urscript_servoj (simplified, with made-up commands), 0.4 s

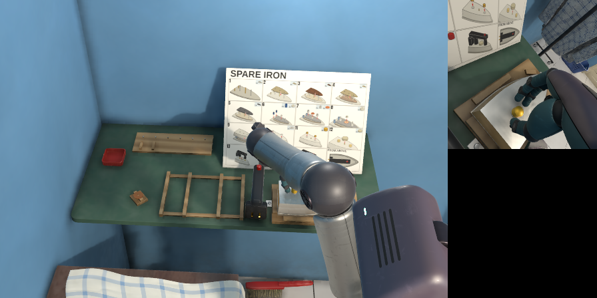R joints -10 23 -29 96 -28 70 108, 454 -208 923, 1 -1 -100, -41 -91 0, 26, tips 15 26 124, 24 67 126, 6 67 125, -10 41 66, -22 40 59. Torso joints 545. Base. Camera -202 623 2014, 56 -48 -67, -66 -75 0
servoj([-0.1679, 0.3951, -0.5018, 1.6812, -0.4896, 1.2231, 1.8795])
rq_move(185)
set_thumb([0.015, 0.026, 0.124])
set_index([0.024, 0.067, 0.126])
set_middle([0.006, 0.067, 0.125])
set_ring([-0.010, 0.041, 0.066])
set_little([-0.022, 0.040, 0.059])
set_torso([0.545])
set_base([0.000, 0.000, 0.0000])

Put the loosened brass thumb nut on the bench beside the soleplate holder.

servoj([-0.0637, 0.6547, -0.5966, 1.3398, -0.1020, 1.7047, 2.3515])
rq_move(224)
set_thumb([0.015, 0.034, 0.124])
set_index([0.024, 0.057, 0.126])
set_middle([0.006, 0.059, 0.125])
set_ring([-0.010, 0.041, 0.065])
